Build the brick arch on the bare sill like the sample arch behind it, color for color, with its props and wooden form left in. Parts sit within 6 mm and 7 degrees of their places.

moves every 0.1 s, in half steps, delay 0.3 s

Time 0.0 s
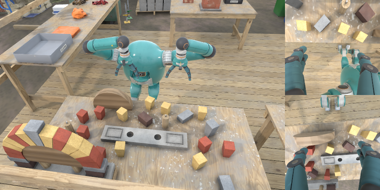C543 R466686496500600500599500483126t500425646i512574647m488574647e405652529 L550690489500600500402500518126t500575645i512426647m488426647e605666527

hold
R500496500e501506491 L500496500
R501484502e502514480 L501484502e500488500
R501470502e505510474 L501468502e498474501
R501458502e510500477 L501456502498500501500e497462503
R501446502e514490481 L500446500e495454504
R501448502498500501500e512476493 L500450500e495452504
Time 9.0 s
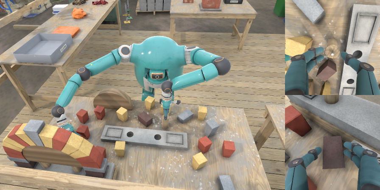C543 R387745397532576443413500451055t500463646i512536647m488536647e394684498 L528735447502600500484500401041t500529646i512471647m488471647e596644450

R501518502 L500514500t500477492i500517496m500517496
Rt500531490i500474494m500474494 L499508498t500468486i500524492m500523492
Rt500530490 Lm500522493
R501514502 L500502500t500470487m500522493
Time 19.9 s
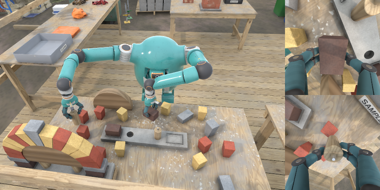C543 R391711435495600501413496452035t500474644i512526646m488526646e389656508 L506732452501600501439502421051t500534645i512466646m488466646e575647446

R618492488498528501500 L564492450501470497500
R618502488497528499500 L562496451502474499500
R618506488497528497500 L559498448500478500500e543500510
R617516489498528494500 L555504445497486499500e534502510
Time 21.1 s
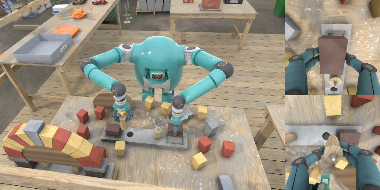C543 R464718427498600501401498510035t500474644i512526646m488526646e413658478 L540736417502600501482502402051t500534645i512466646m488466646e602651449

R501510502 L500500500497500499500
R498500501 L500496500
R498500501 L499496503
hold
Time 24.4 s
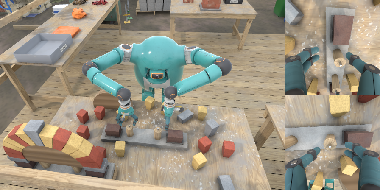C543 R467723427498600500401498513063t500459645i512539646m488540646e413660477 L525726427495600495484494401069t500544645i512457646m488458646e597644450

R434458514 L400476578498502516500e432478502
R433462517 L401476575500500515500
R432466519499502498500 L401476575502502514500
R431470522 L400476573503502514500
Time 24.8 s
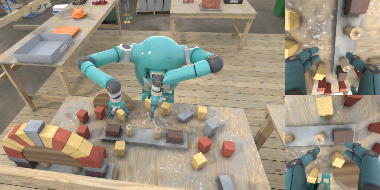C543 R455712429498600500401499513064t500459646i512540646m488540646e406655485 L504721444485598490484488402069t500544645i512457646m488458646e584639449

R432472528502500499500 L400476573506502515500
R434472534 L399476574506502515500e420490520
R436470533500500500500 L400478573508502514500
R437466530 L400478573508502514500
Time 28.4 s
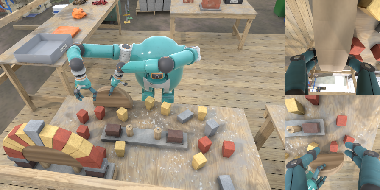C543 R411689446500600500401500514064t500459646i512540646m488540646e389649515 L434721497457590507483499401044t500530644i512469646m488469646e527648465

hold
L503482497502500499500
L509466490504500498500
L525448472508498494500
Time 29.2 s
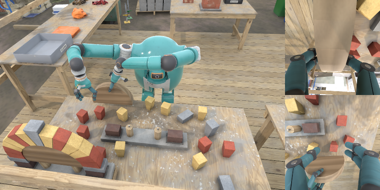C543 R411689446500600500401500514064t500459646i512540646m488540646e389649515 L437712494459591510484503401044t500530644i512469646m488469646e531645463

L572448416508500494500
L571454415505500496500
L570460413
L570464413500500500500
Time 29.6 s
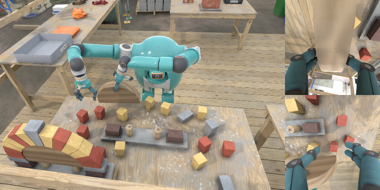C543 R411689446500600500401500514064t500459646i512540646m488540646e389649515 L450699479464592518487514402044t500530644i512469646m488469646e545643455

L571466410497500503500
L571470410493502505500
L572476408492502506500
L570482408490502506500
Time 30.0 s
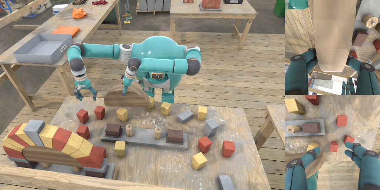C543 R411689446500600500401500514064t500459646i512540646m488540646e389649515 L464691460466592519487516402044t500530644i512469646m488469646e560643449

L570488408488502507500e561506496
Re501494502 L567504412488502507500e559514495
L561522421490502506500e550522497
L538534450493502505500e533526495
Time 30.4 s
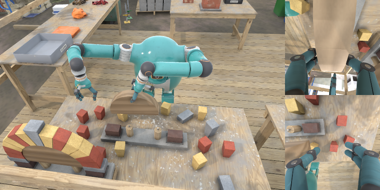C543 R411689446500600500401500514064t500459646i512540646m488540646e389649515 L479687439462591514485509402044t500530644i512469646m488469646e575645447

L515538479e516522496
L501526497e506512498
L499506503e502504499
Le500498500
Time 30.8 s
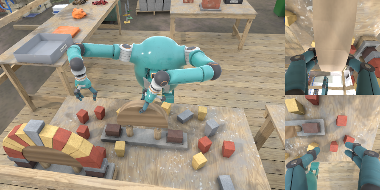C543 R411689446500600500401500514064t500459646i512540646m488540646e389648515 L491691422457590509483501401044t500530644i512469646m488469646e585649446

hold
hold
hold
L500494500
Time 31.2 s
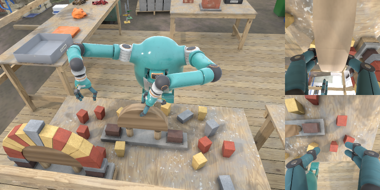C543 R411689446500600500401500514064t500459646i512540646m488540646e389648515 L491695422457590508483501401044t500530644i512469646m488469646e586651445

hold
hold
L501502502499500503500
L501508502
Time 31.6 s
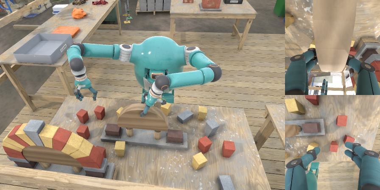C543 R411689446500600500401500514064t500459646i512540646m488540646e389648515 L491695422457590508483501401044t500530644i512469646m488469646e586651445

L503514501
L502516499
L500518500
L501524502
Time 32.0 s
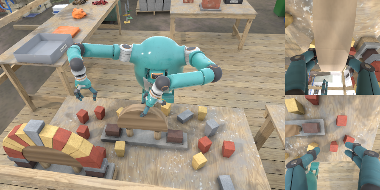C543 R411689446500600500401500514064t500459646i512540646m488540646e389648515 L491697422456590508483500401044t500530644i512469646m488469646e587652445

L502526499
hold
hold
hold
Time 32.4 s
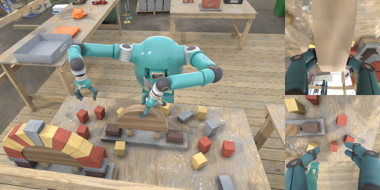C543 R411689447500600500401500514064t500459646i512540646m488540646e389648515 L491698422455589507483500401044t500530644i512469646m488470646e587653445

L501526502500500496500
L501526502501500493500
L503516501
L503506501
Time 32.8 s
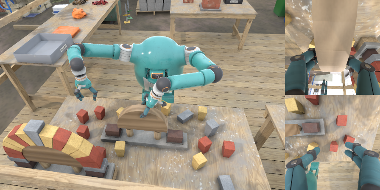C543 R411690447500600500401500514064t500459646i512540646m488540646e389648515 L491698422455589508483500401043t500530644i512469646m488470646e587653445

L502504499
hold
hold
hold
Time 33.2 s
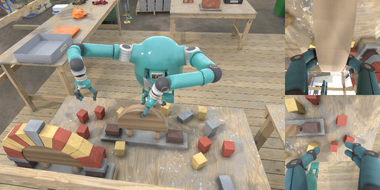C543 R411690446500600500401500514064t500459646i512540646m488540646e389648515 L491698422457590508483500401044t500530644i512469646m488470646e586653445

hold
L501496502
L503486501
L503480501
L504476500
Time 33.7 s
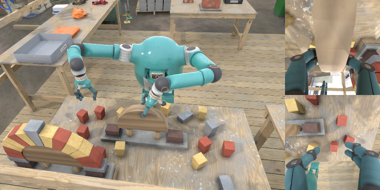C543 R411689446500600500401500514064t500459646i512540646m488540646e389648515 L491698422457590508483501401044t500530644i512469646m488470646e586653445

L504480500
hold
hold
hold
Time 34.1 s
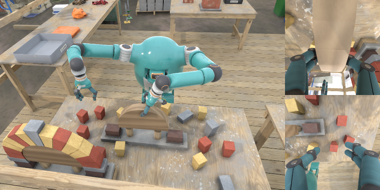C543 R411689446500600500401500514064t500459646i512540646m488540646e389648515 L492695422458590508483501401044t500530644i512469646m488469646e586651445

hold
hold
hold
L498500501
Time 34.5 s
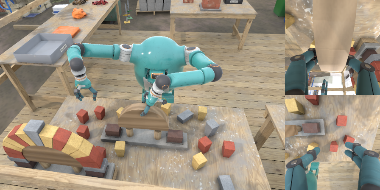C543 R411689446500600500401500514064t500459646i512540646m488540646e389648515 L492695422458590508483501401044t500530644i512469646m488469646e586651446

L496504500
L496508502
L498508501
L500508500
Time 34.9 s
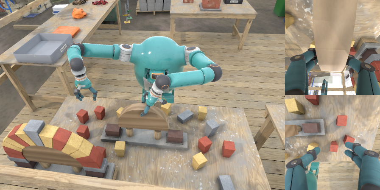C543 R411689446500600500401500514064t500459646i512540646m488540646e389648515 L492695422458590508483501401044t500530644i512469646m488469646e586651446

L502506499
L503506501
L504504500498498501500
L503502501
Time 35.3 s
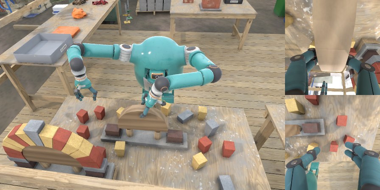C543 R411689446500600500401500514064t500459646i512540646m488540646e389648515 L491698422458590508483501401044t500530644i512469646m488469646e586652445

hold
hold
hold
hold
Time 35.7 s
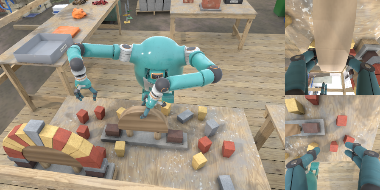C543 R411689446500600500401500514064t500459646i512540646m488540646e389648515 L492700422457590507484500401044t500530644i512469646m488469646e587653445

hold
L501492502
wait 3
L504500500501500502500
L504504500502500504500
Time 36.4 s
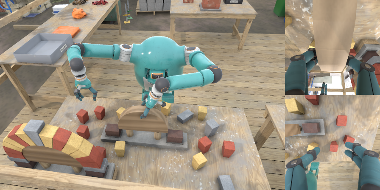C543 R411689446500600500401500514064t500459646i512540646m488540646e389648515 L491700422457590507484500401044t500530644i512469646m488469646e587653445

L504506498
L502504499
hold
hold
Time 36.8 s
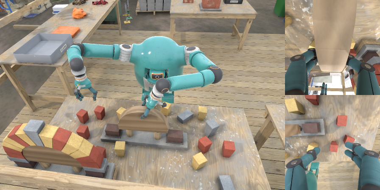C543 R411689446500600500401500514064t500459646i512540646m488540646e389648515 L492701422456590508484501401044t500530644i512469646m488469646e588654445

hold
R504486500t500494500i500507500m500506500 L501502502t500484496i500513497m500513497
R514474503500498500500 L501498502t500501500i500501500m500501500
R547472509499492498500 L502496499t500502500i500499500m500499500
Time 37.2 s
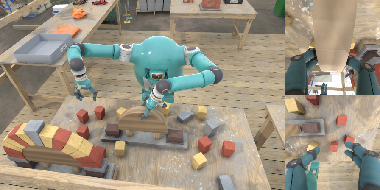C543 R411689446500600500401500514064t500459646i512540646m488540646e389648515 L492701422456589508484500401044t500530644i512469646m488469646e588655445

R579478513499484498500m500503500 L502490499t500502500i500497500m500497500
R604492516499470498500 L508474499t500502500i500496500m500496500
R613508518498458496500e518490469 L520458496t500508500i500492500m500492500
R616520519500452496500 L544448480499498498500t500516500i500487500m500487500
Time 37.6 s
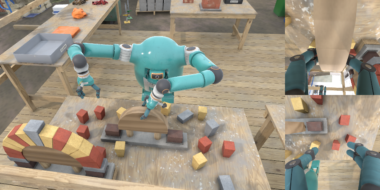C543 R418685447501600499400501510075t500453646i512546646m488545646e389647514 L492701422456589508484501401048t500533645i512468647m488468646e588655445

R613524518500450496500 L568450461497492497500t500513500
R613530516500448496500 L586476445498482494500t500507500i500493500m500493500
R613532516500446494500 L594502433496470491500
R613534516500446494500 L597520430496460491500
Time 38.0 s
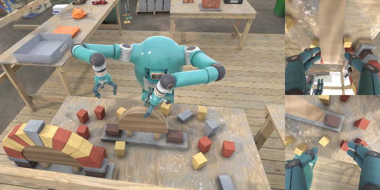C543 R442687451502600499402502478076t500453646i512546646m488546646e393645507 L499692419456590506485500401068t500543645i512458647m488459646e591651446

R610536515500448494500 L596526433494456492500e551494520
R610538515500448494500 L594532433495456493500
R609538513500448494500 L593536431494454496500
R609542513500448494500e564522435 L593544431494452496500
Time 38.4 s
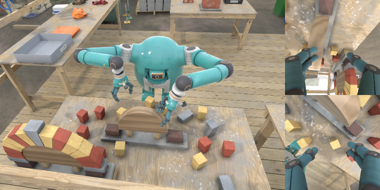C543 R466694454505600501419505442076t500453646i512546646m488546646e400647495 L519692404461592494509497400076t500547645i512454647m488454646e601649449

R609542513497448493500e568522440 L589542433493452499500
R608544516499448492500e576524443 L588544436492452501500
R607542514499448492500 L588544436490452502500
R607544512496450491500 L588546436491452504500
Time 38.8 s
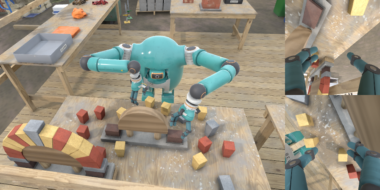C543 R490703457509600503448507415076t500453646i512546646m488546646e413651480 L539701389469593478542493410076t500547645i512454647m488454646e611651453

R605550513496450491500 L587552438491450504500
R604548511498448490500 L584552437488450507500
R604548511498448490500 L583554438487452510500e512522502
R604552511496448491500 L583560440487452510500
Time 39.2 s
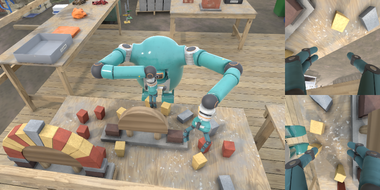C543 R514713460513599506484508402076t500453646i512546646m488546646e430658468 L558711374478590463572489431076t500547645i512454647m488454646e617655455

R602554512496450491500 L581560441487450510500
R601556510495450489500e588538494 L580564441487450512500
R599558509495452489500 L576568443486454512500
R594562509496460491500 L573574446485460511500
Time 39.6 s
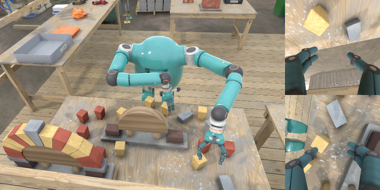C543 R537724462516598510524506403076t500453646i512546646m488546646e450667461 L576723360489585449592490463076t500547645i512454647m488454646e620660455

R586564508497472493500 L566576451489466509500
R561558505498484494500 L548568463493480505500
R536546503498494496500 L526554479496490502500
R515528500499498498500 L510530492
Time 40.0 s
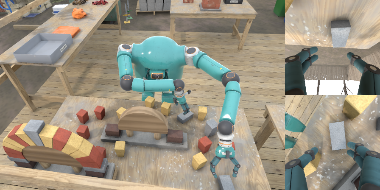C543 R558737464519597514554502416076t500453646i512546646m488546646e471676461 L593738348500579439600496495076t500547645i512454647m488454646e617670453

L501510497
R500502500 L499500498
hold
hold
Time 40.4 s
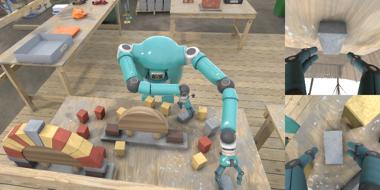C543 R565745464520597515558501419076t500453646i512546646m488546646e480683463 L598748344503578437600498503076t500547645i512454647m488454646e612679450

hold
R499516498t500508500i500491500m500491500 L497516499t500491500i500508500m500509500
R500534496t500512500i500487500m500488500 L495534498500502500500t500487500i500512500m500512500
R501542497t500512500i500487500m500488500 L496544500t500487500i500512500m500512500
R500538500i500493500e503514503 L499538498t500490500i500511500m500511500
